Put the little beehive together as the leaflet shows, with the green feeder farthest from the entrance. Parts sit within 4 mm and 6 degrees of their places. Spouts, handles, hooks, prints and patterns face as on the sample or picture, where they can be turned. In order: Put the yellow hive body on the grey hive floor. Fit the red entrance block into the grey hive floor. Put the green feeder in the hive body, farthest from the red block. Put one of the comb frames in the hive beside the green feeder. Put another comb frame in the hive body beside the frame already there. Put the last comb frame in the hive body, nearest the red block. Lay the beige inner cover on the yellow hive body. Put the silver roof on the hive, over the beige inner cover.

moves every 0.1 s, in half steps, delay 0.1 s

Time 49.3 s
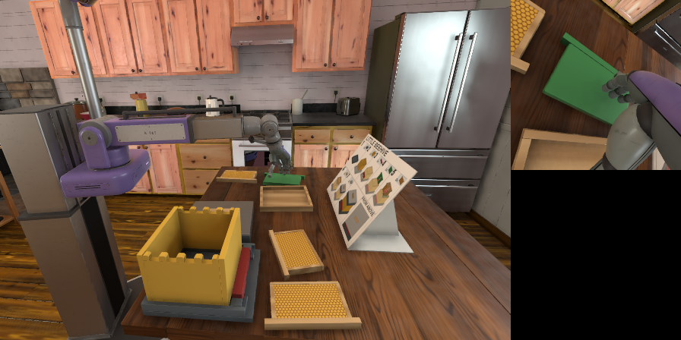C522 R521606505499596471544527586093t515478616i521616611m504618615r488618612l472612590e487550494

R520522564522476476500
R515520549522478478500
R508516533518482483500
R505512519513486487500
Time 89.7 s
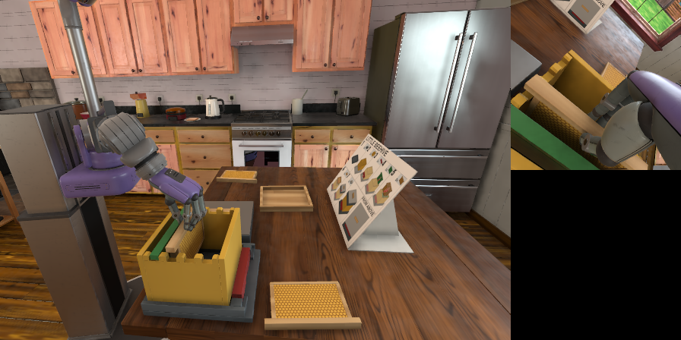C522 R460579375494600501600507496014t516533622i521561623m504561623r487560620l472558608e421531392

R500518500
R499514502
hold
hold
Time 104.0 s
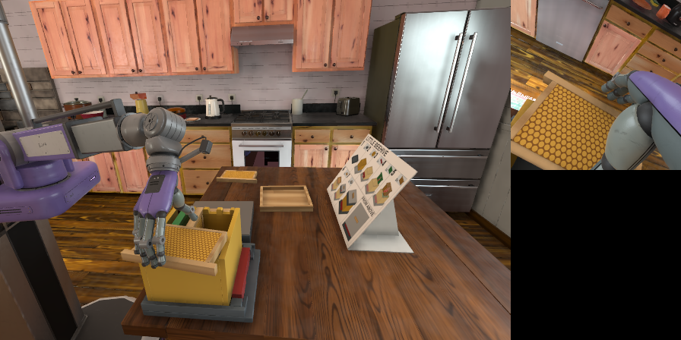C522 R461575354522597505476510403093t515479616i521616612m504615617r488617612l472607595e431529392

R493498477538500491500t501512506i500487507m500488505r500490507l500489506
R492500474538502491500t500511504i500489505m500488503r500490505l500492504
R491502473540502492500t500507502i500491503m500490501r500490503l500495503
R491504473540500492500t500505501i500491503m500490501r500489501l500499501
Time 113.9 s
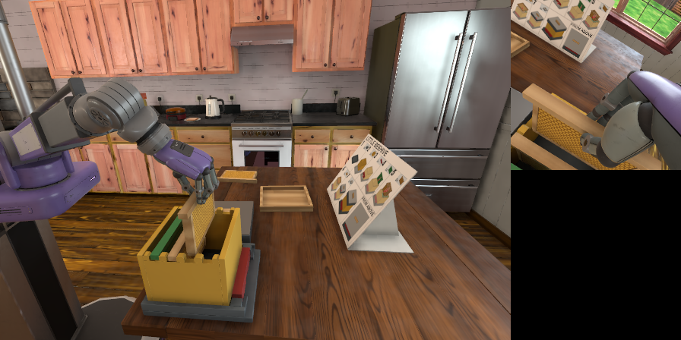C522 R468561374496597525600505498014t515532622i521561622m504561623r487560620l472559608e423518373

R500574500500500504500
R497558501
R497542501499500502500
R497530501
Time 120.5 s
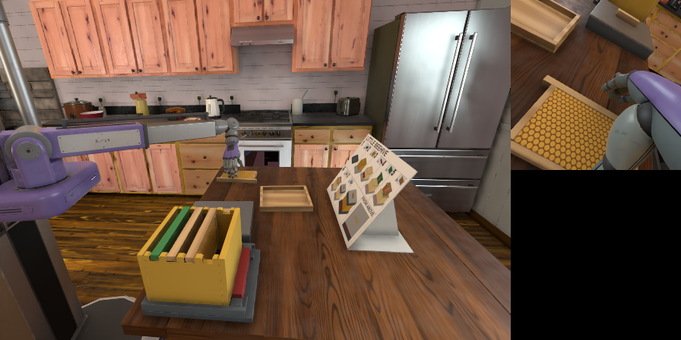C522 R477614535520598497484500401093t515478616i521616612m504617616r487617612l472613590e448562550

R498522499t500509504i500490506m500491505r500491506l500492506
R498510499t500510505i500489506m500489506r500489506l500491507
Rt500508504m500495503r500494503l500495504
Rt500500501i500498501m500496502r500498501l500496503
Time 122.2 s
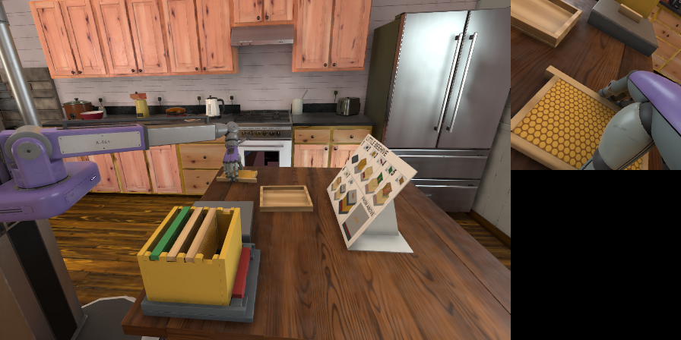C522 R477616534521598496484500401093t516487621i521606618m504606623r487609618l472597601e447566549

R490444419
R488446399503502499500t496514501i500486504r500497501l500499500
R488448392
R488454388
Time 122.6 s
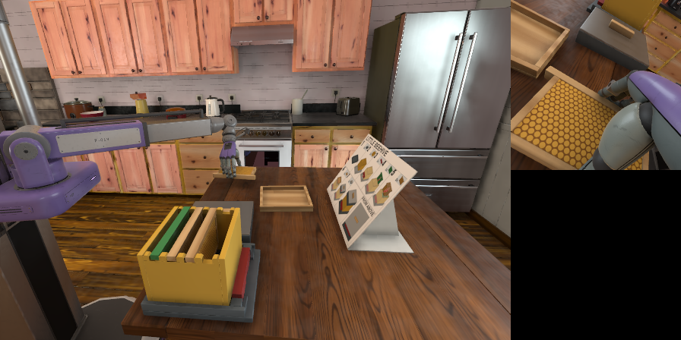C522 R476605518521598498483502402093t516487621i521606618m504606622r488608618l472598600e446557536

R489456386500502500500
R488458385
R488458385500502500500
R488460385501502498500
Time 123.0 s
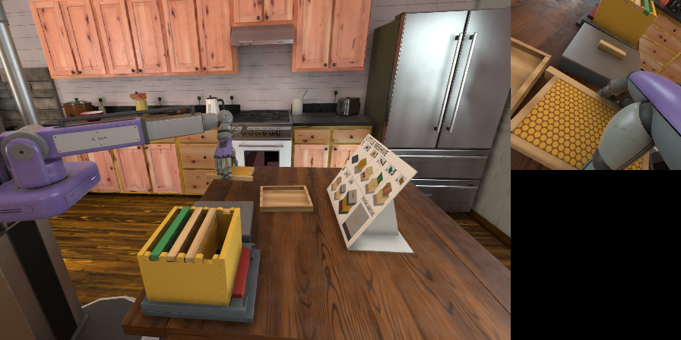C522 R474597495521598498482502402093t516487621i521606618m504606622r487608618l472597600e442549516

R488462385
R486460384
R488460385498502499500
R488464385t495513501r501496502
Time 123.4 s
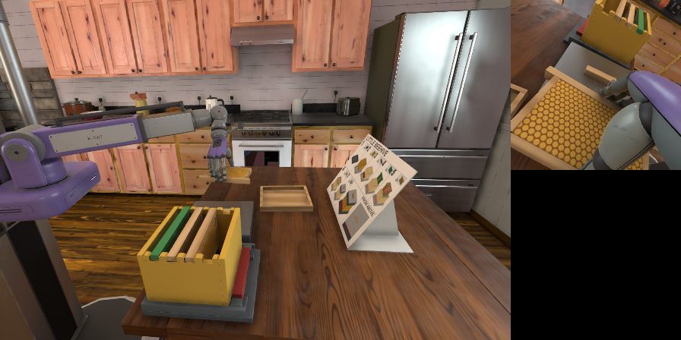C522 R471589472521598499481503402093t516487621i521606618m504606622r487608618l472597600e439542495

R488464385
R487464382498502499500
R489466383t497513501r500492503
R489468383
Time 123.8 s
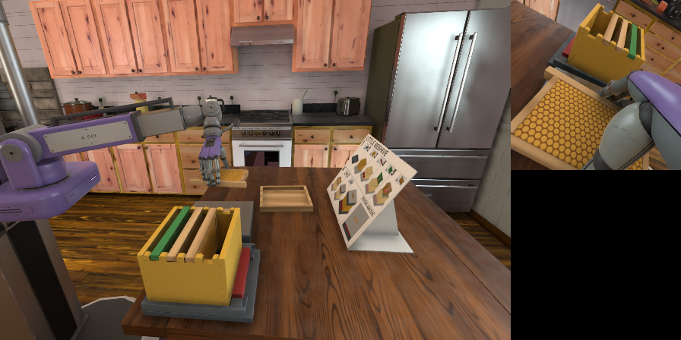C522 R469582449522598499480503402093t514487621i521606618m504606622r488610618l472597600e436537476

R487468382498502499500
R486470384
R487474382498502499500
R489478383498502499500
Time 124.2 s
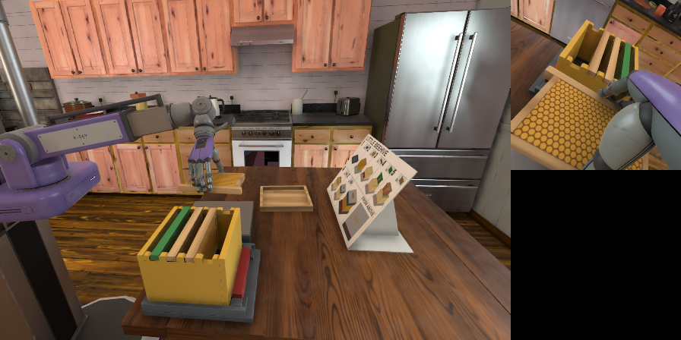C522 R467576426522598498480503402093t515487621i521606618m504606622r488609618l472597600e434532456

R487480382
R488484381497502501500
R487490382
R487494382497504501500
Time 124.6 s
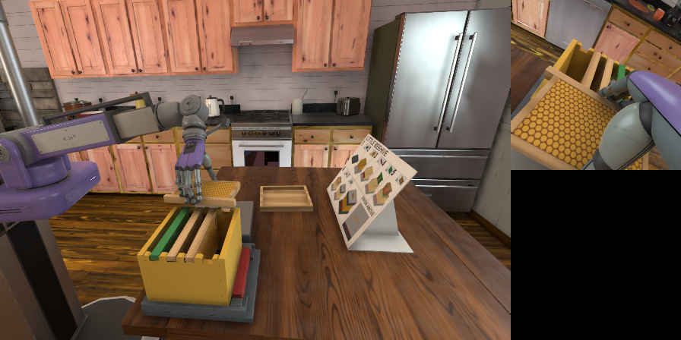C522 R465573402522598498479502402093t515487621i521606618m504606622r488609618l472597600e432529437

R488494381
R488496381
R488498381499502502500
R488504385t498513501i499485504
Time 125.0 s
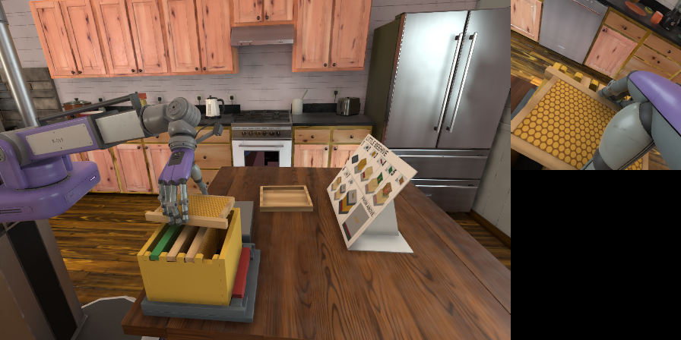C522 R463572378521598497477502403093t515487621i521606618m504606622r488609618l472597600e431528417

R489508391497504501500
R491514410
R494518433
R497524463
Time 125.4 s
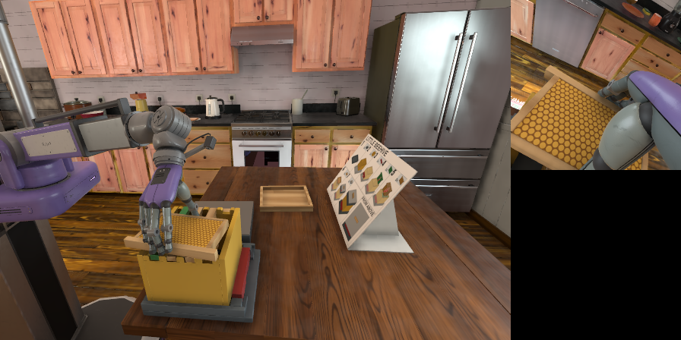C522 R461575357520598496475501403093t516487621i521606618m504606622r487609618l472597600e431530399

R498524487
R498514499
hold
hold
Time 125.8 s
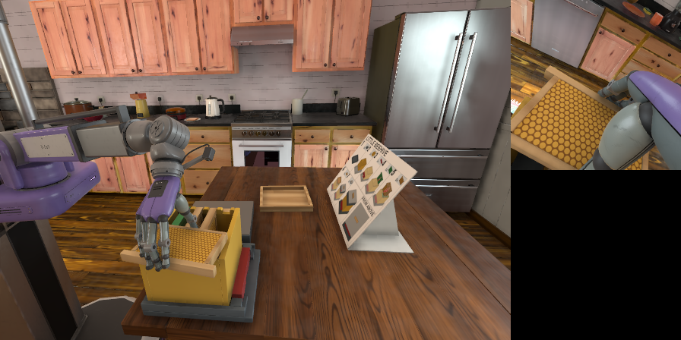C522 R461579354520598496475501403093t516487621i521606618m504606622r487609618l472597600e431533395

R499498502500502500500
hold
R497500501t497506501i500493503m500496501r500496501
Rt501500500i500501500m500499500r500499500
R498500499t500499500m500501500r500501500l500501500
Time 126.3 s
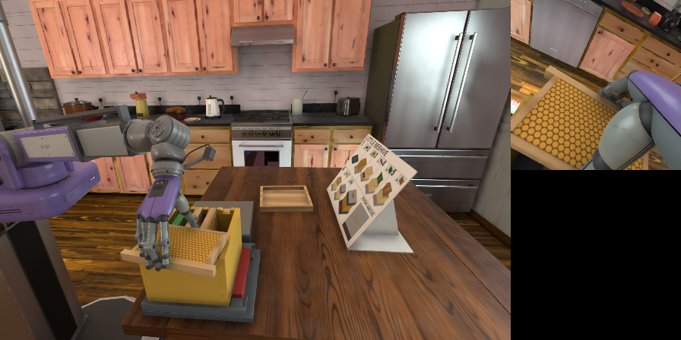C522 R461579354520598495474501403093t516487621i521606618m504606622r487609618l472597600e431534395

Rt500499499m500501499l500501499
Ri500501499m500501499r500501499l500502499
Rt499499499i500501499m500501499r500503498l500502499
R498494499503500499500t502496497i500504497m500505497r500505497l500506497
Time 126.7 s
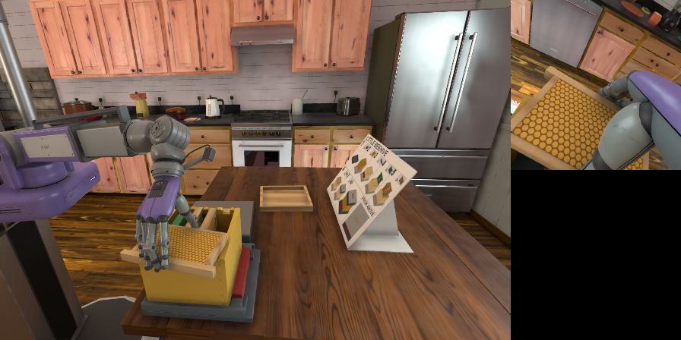C522 R461579354520598495474501403093t516484620i521608617m504607622r487610618l472598600e431534395

R498482499505500499500t502492495i500509494m500508495r500508494l499511493
R497478493512500496500t498494496i500505495r500505496l500510493
R495484485523500493500t498498498i500503497m500505497r500504497
R492492479531500491500t498505502i500486506m500494503r500485506l500492505
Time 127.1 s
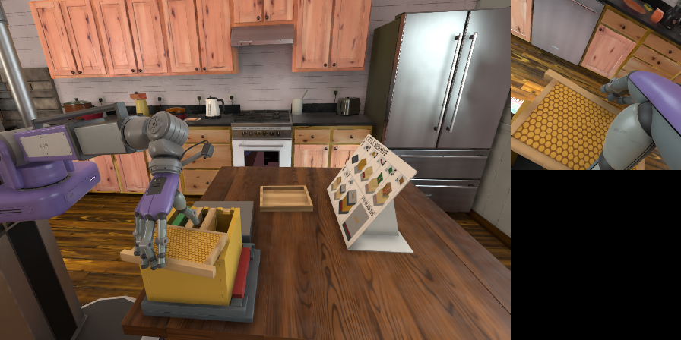C522 R460576354521598499474505403093t517479616i521615614m504614617r487617613l472608594e431531393

R491496476537502490500t499509505i500486507m500490506r500484507l500490507
R491498473539502489500t500511506m500488506r500485506
R492500471541502490500t500509504i500492503m500489503r500492502l500494504
R492502471539500489500i500492502m500490501r500493500l500493503
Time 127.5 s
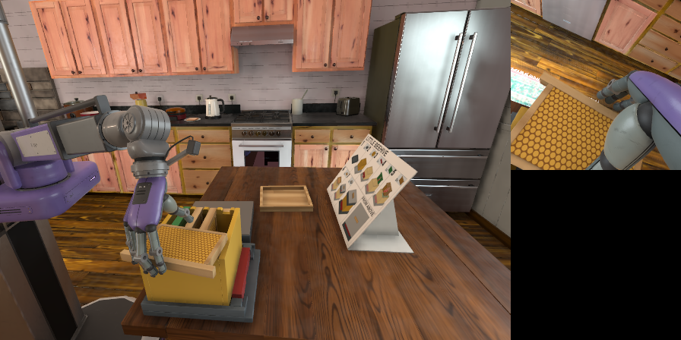C522 R459576350528593523475530408093t515486620i521602619m504607622r487603619l472601599e428526379

R491504473541500487500t500504500m500489500r500491500l500492504
R489506472541500487500t500505500i500496501m500489500r500490500l500492503
R490506470539502489500t500508500m500489500r500489500l500499500
R490506470539502489500t500509500m500489500r500489500l500499500
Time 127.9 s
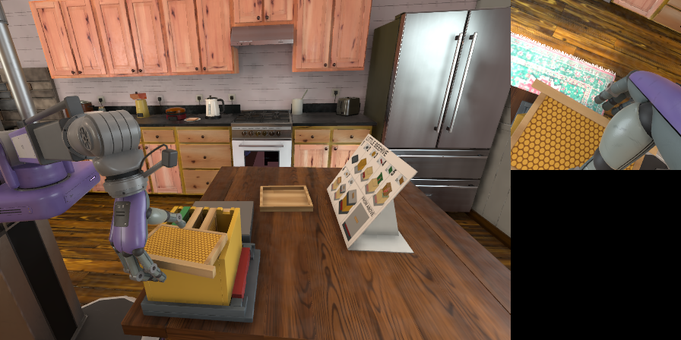C522 R458576345536580547478557421086t515493622i521595621m504594623r487593619l472592603e424525361

R491508473539500489500t500510500i500496501m500489500r500489500l500498501
R489508475541500487500t500510500i500493501m500488500r500489500l500503499
R491510476541500487500t500511500i500490501m500488500r500488500
R492510479541500487500t500510500i500489501m500493500r500495500l500501500
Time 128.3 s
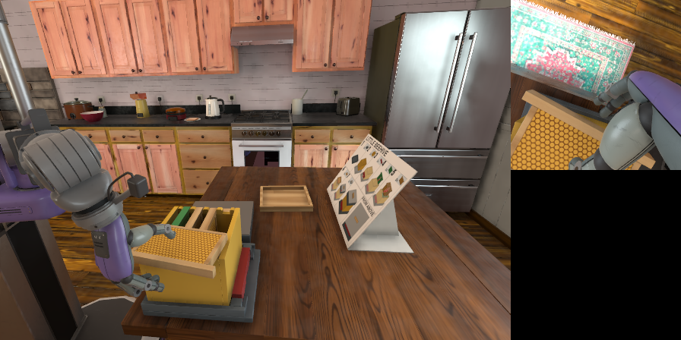C522 R457577340542561567483578440066t515504622i521591622m504580623r487580619l472591603e420529343

R493510481539500489500t500509500i500489500m500496500r500495500l500496502
R493512484539502489500t500508500i500489500m500497500l500499501
R496510488539502489500t500508500i500489500l500497501
R498510496539500489500t500507500i500495500l500496501
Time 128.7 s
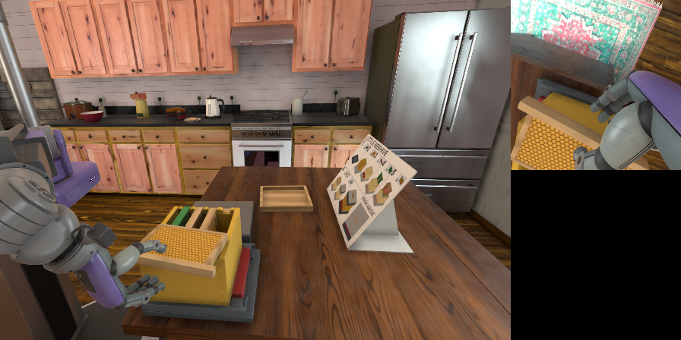C522 R456579337547536581490593465044t515516622i521578623m504572623r487572619l472591604e416537327

R500510504538500488500t500507500i500496500l500492503
R502510513532500489500t500499499i500499500m500499500l500491503
R501506514526502492500t500499500m500501500l500503499
R500502512518502494500t500501500m500501500l500504499
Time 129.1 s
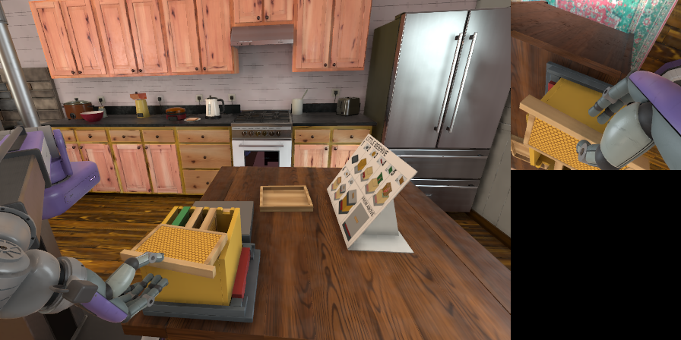C522 R456580337549510587498599490033t515523622i521571623m504570623r487571619l472584606e414548319

R500500507t500505500i500498500m500499500l500502499
Rt501512497i500494499m500496499l500495501
Rt500501500i500499500m500499500l500497501
Ri500501500m500501500l500487503
